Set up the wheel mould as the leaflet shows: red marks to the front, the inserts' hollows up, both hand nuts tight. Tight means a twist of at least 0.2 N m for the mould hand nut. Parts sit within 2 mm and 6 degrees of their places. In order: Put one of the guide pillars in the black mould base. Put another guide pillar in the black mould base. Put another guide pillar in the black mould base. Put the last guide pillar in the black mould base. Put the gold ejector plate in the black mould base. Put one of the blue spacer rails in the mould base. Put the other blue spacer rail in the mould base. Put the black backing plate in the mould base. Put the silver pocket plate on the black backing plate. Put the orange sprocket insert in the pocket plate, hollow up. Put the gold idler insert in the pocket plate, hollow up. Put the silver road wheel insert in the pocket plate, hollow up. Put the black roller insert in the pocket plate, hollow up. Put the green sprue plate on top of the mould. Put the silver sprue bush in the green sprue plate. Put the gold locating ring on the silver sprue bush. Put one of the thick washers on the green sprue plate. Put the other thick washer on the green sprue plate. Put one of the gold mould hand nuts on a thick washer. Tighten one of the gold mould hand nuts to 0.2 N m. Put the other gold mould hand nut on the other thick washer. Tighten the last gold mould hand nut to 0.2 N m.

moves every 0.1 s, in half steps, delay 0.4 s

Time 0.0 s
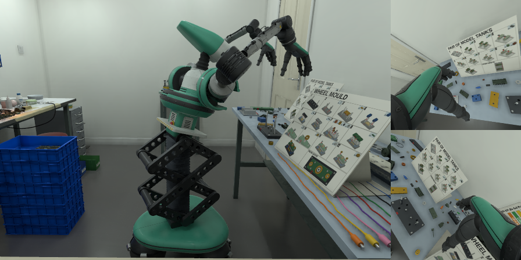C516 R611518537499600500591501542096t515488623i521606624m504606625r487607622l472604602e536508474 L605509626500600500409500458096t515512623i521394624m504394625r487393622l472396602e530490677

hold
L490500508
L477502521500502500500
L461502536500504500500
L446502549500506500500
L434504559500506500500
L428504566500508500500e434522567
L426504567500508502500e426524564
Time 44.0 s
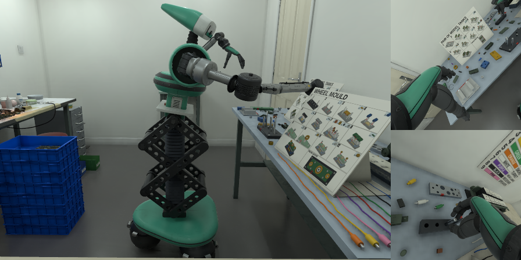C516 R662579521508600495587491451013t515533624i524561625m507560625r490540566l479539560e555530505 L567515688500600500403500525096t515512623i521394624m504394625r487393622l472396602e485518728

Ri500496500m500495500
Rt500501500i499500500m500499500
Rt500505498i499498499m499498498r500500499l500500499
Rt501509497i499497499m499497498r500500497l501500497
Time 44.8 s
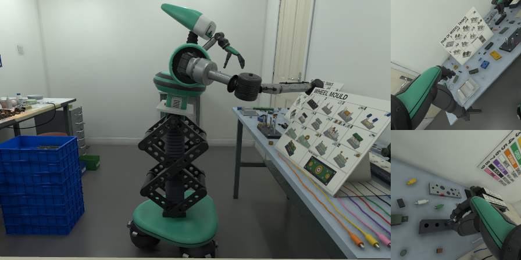C516 R662579521508600495587491451002t515537624i524556625m506553625r490540565l479539559e555530505 L567515688500600500403500525096t515512623i521394624m504394625r487393622l472396602e485518728

Ri499496499r500500497l500500498
R500496500r499501498l500501498
R500482500
R498464500
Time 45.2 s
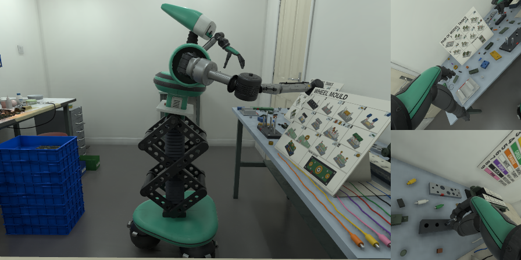C516 R662579521508600495587491451001t515538624i524556625m506551625r491540561l479539556e555530505 L567515688500600500403500525096t515512623i521394624m504394625r487393622l472396602e485518728

R489452506t500505499r500502499l500501499
R473450518500496500500
R450466533500492500500
R428484548500490500500t501506498i499495498
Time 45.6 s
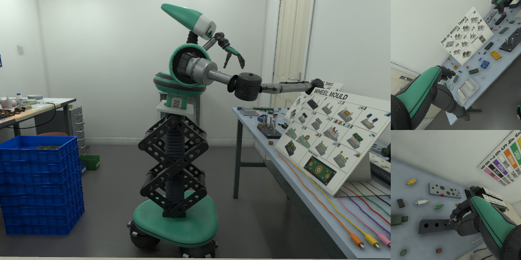C516 R662577521508600495587491451001t515538624i524556625m506551625r490541559l479540554e555528505 L567515688500600500403500525096t515512623i521394624m504394625r487393622l472396602e485518728

R416496556500490502500t501507498m500498499e465500460
R412500557500488502500t501508497i499494498r500500499e466498464
R412502559500488502500r500500498l500500499e469500470
R412502559500488502500m500497499r500501498e475502477
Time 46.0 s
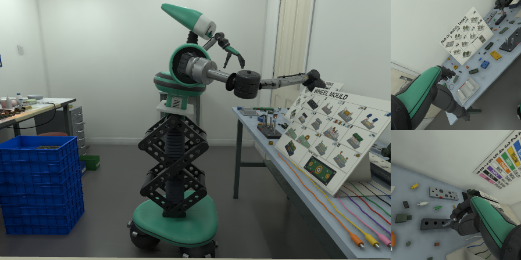C516 R654568526509600495589490455001t515538624i524556625m506551625r490542558l478541553e551527498 L567515688500600500403500525096t515512623i521394624m504394625r487393622l472396602e485518728

R412502559500488502500t501507498l500501499e478502480
R412502559500488502500i498494498l500501499e481500486
R410502559499488504500
R414502557498488502500
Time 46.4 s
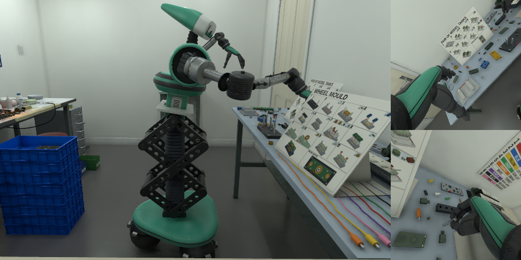C516 R636568539509599496592490462000t514539624i524555625m506551625r490542557l478541552e544527491 L567515688500600500403500525096t515512623i521394624m504394625r487393622l472396602e485518728

R423510551500490502500
R437516542500492502500
R463526526500494502500
R486532511t502506498m500500499
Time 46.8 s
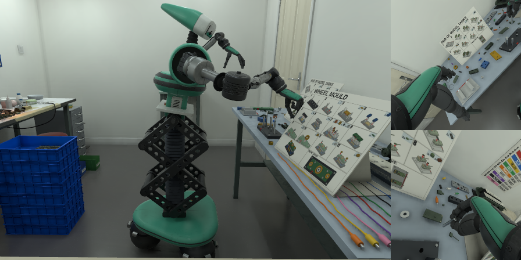C516 R617567551509599496595490470000t514538624i524555625m506550625r490543556l478542551e540528489 L567515688500600500403500525096t515512623i521394624m504394625r487393622l472396602e485517728

R498522502t502505499i499495498m500501500l501499501
Rr500499501
hold
Rr500499502l500500501
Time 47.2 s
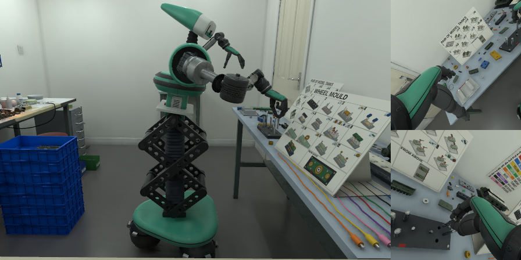C516 R606572559509600497596490475000t514538624i524555625m506550625r490543556l478542551e539531489 L567515688500600500403500525096t515512623i521394624m504394625r487393622l472396602e485517728

hold
hold
hold
R498502500502500502500
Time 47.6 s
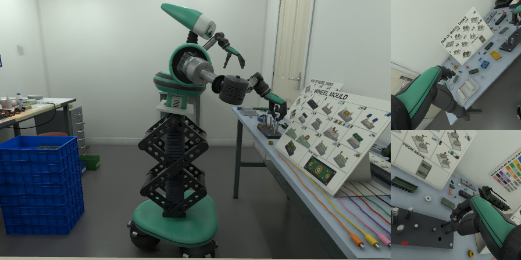C516 R606574559509600497596491475000t515538624i524555625m506551625r490542558l478541552e539531489 L567515688500600500403500525096t515512623i521394624m504394625r487393622l472396602e485517728

R498504500504500501500
R498506500
R500506500
R500508500
R500510500
R500510500
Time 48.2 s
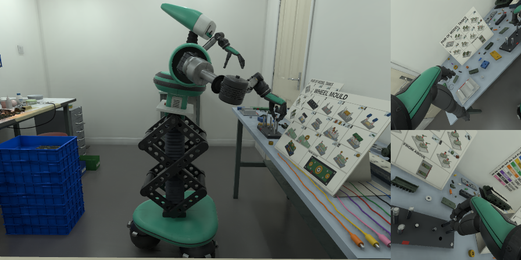C516 R606574559508600499597492475000t515538624i524555625m506551625r490542558l478541553e538531489 L567515688500600500403500525096t515512623i521394624m504394625r487393622l472396602e485517728

R500510500
R498510500
R498508500
R500504500
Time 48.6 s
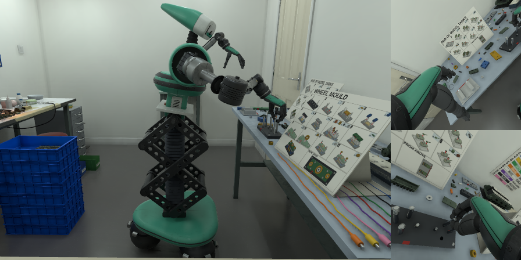C516 R606576559508600499597492475000t515538624i524555625m506551625r490542558l478541553e538532489 L567515688500600500403500525096t515512623i521394624m504394625r487393622l472396602e485517728

hold
hold
hold
hold
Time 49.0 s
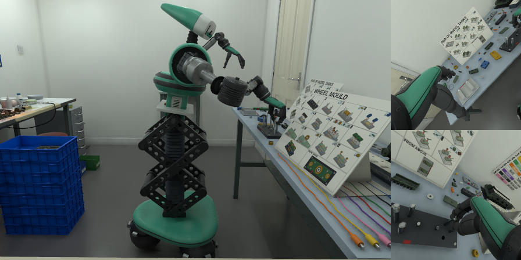C516 R606578559508600499597492475000t515538624i524555625m506551625r490542558l478541553e538533489 L567515688500600500403500525096t515512623i521394624m504394625r487393622l472396602e485517728

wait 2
Rt501503499i499497499
Rt500501500i500499500
Rt500499500i500501500m500501500
Rt500498500i500502500m500502500
Rt500497500i500502500m500503500
Rt500497500i500503500m500504500
Rt500493500i500507499m500512500r500500502l500499502
Ri499507499m500513500l501498503
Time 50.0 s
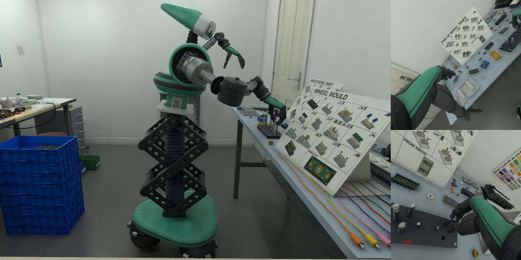C516 R606578559508600499597492475002t514537624i524557626m506552625r490542558l478541553e538533489 L567515688500600500403500525096t515512623i521394624m504394625r487393622l472396602e485517728

R500500500i499504500m500508501l500499502
Rm500502500r500500502l500500502
Rt501500500i500499500m500499500l500500502
Rr500500502
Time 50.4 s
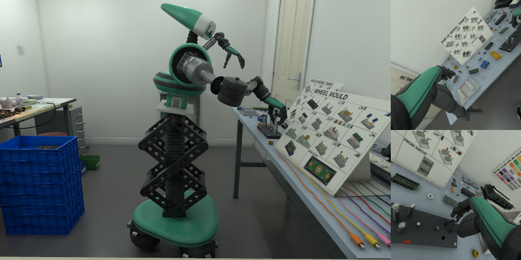C516 R606578559508600499597492475017t514531624i524564625m506562625r490542560l478540554e538533489 L567515688500600500403500525096t515512623i521394624m504394625r487393622l472396602e485517728

Rr500500502l501500502
hold
Rr500500502l500500502
R500490500t500499500i500501500m500501500
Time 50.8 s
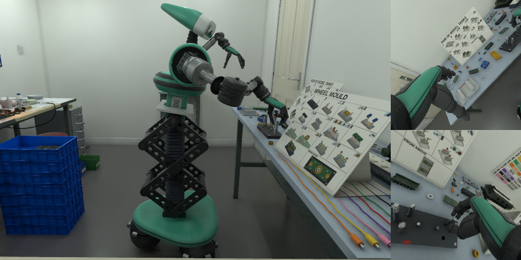C516 R606579559508600499597492475019t515530624i524564625m506564625r490542563l478540558e538533489 L567515688500600500403500525096t515512623i521394624m504394625r487393622l472396602e485517728

R500472500r500499501e505484497
R509458496500502500500r500499501l501499501
R529456492500508500500
R555466489500518500500r500499501
R582484483500524500500
R599498475500528500500
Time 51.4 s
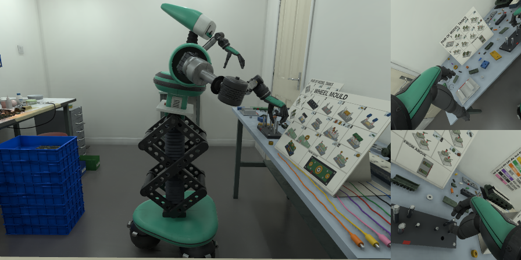C516 R606575559509600499596491475021t515529624i524565625m506565625r490541565l478540559e539530489 L567515688500600500403500525096t515512623i521394624m504394625r487393622l472396602e485518728

R602502471500532498500e547500548
R599500463498532498500e542496546
R594498452498534498500e538494545
R585498439500534498500
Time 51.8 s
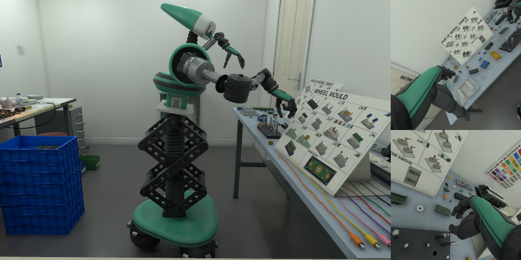C516 R620569556508600498592492462021t515529624i524565625m506565625r490540566l479539560e547531496 L567515688500600500403500525096t515512623i521394624m504394625r487393622l472396602e485518728

R574498425500534498500
R564494415499534496500
R552494407497532496500
R544494409498530498500
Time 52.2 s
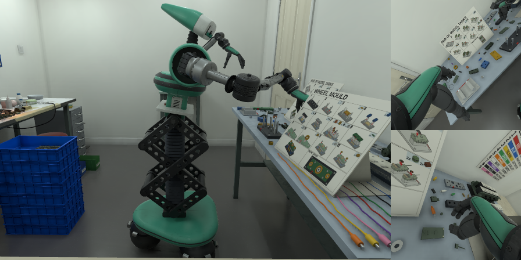C516 R641570546506600495580492441021t515529624i524565625m506565625r490540566l479539560e556529505 L567515688500600500403500525096t515512623i521394624m504394625r487393622l472396602e485518728

R538494417500526498500
R530494430500522498500e514482518
R522494448498516498500
R513496467498510498500
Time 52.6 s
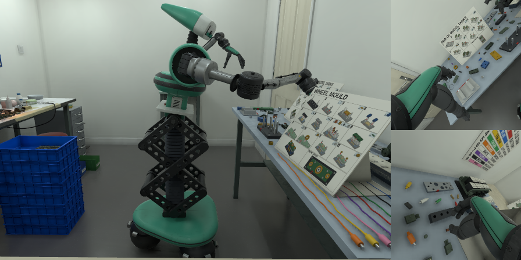C516 R653569528505600493563491423021t515529624i524565625m506565625r490540566l479539560e559527510 L567515688500600500403500525096t515512623i521394624m504394625r487393622l472396602e485518728

hold
R501500496
hold
hold
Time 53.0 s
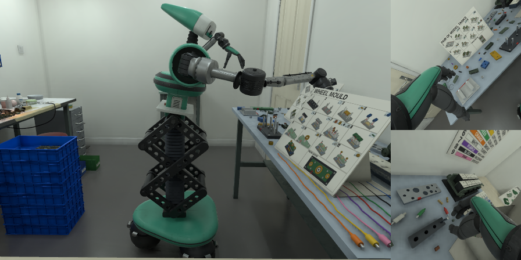C516 R659568515504600492552491415021t515529624i524565625m506565625r490540566l479539560e562524514 L567515688500600500403500525096t515512623i521394624m504394625r487393622l472396602e485518728

hold
hold
hold
R508516500
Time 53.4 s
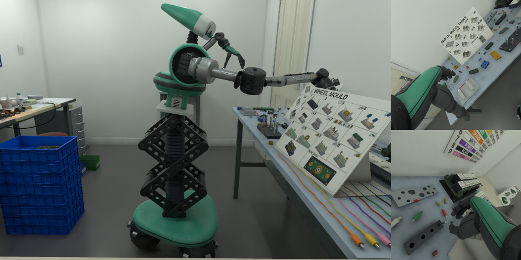C516 R660568514505600491551490414021t515529624i524565625m506565625r490540566l479539560e562524514 L567515688500600500403500525096t515512623i521394624m504394625r487393622l472396602e485518728

R516534501
R513542501
R506538499
R502530500
R498522500
R498510500
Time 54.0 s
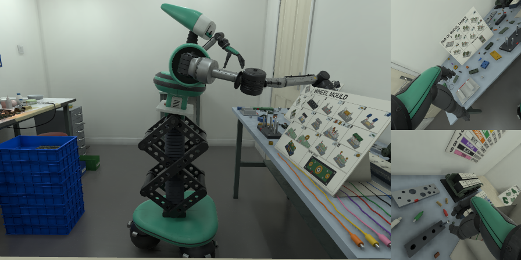C516 R662573514505600492551490414021t515529624i524565625m506565625r490540566l479539560e563526518 L567515688500600500403500525096t515512623i521394624m504394625r487393622l472396602e485518728

R500502500
hold
hold
Rt500503500i500498500m500498500
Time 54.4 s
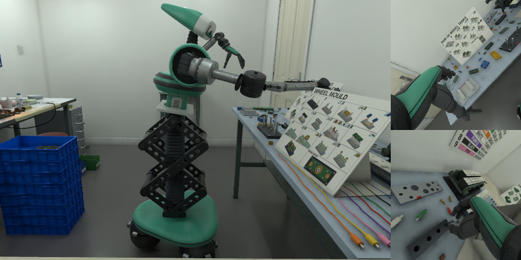C516 R662579514505600491551490414021t515529624i524565625m506565625r490540566l479539560e563528518 L567515688500600500403500525096t515512623i521394624m504394625r487393622l472396602e485518728

Rt500505500i500496500m500496500
Rm500496500
Rt500504500i500496500m500496500
Rt500504500i500496500m500496500
Rt500504500i500496500m500496500
Rt500504500i500496500m500496500
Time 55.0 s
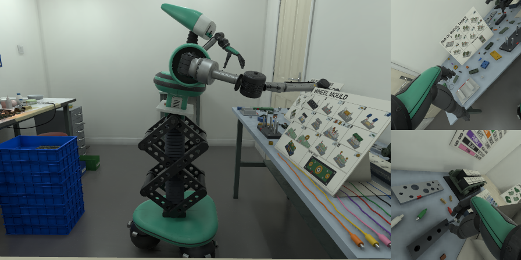C516 R662579514505600491551490414015t515532624i524562625m506563625r490540566l479539560e563528519 L567515688500600500403500525096t515512623i521394624m504394625r487393622l472396602e485518728

Rt500504500i500496500m500496500
Rt500504500i500495500m500495500
Rt500501500i500499500m501500500
Rt500506498i499498499m500499499r500500499l500501499
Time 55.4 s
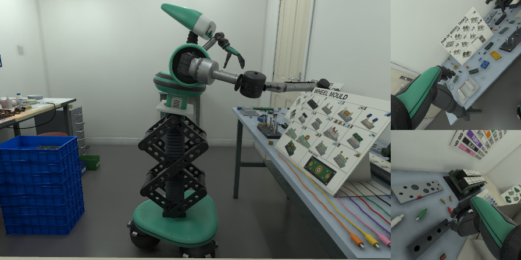C516 R662579514505600491551490414006t515537624i524558625m506558625r490540566l479539560e563528519 L567515688500600500403500525096t515512623i521394624m504394625r487393622l472396602e485518728

Rt501510496i499497498m500497498r500500497l500500497
Rl501500497
Ri499495498m500495498r500500497l501500497
Rr500500497l501501497
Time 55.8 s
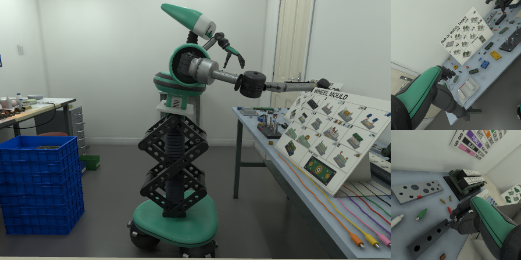C516 R662579514505600491551490414003t515538625i524556626m506556626r490540566l479539560e563528518 L567515688500600500403500525096t515512623i521394624m504394625r487393622l472396602e485518728

hold
Rr500500497l500500498
R500496500r500500497l500500498
R500480500
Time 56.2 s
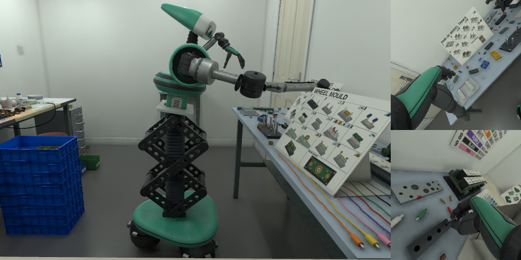C516 R662579514505600491551490414001t515540624i524556625m506556625r490540562l479539556e563528518 L567515688500600500403500525096t515512623i521394624m504394625r487393622l472396602e485518728

R498460500r499501498l500501498
R493448507502494500500
R487446517500488500500
R478460531500476500500r500501499l500501499e483492459
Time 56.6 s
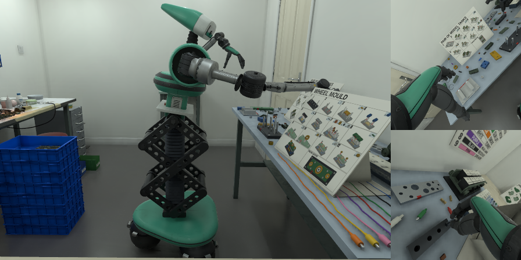C516 R662579514505600491551490414001t515540624i524556625m507555625r491540559l479540554e563528518 L567515688500600500403500525096t515512623i521394624m504394625r487393622l472396602e485518728

R471476545500468500500e476498452
R465488550500464502500e472502455
R466490552500462502500r500501499
R466490552500462502500
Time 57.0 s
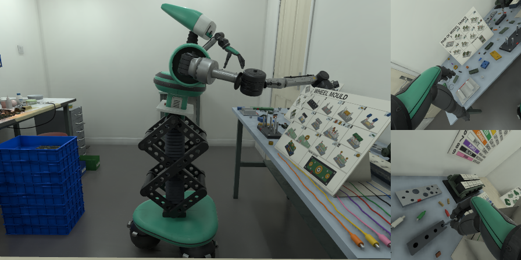C516 R660568516506599492556490418001t515540624i524556625m507555625r490541557l479541552e561525512 L567515688500600500403500525096t515512623i521394624m504394625r487393622l472396602e485518728

R466488552500462500500
R463488550500462500500
R463488549500462502500
R462488545500462502500
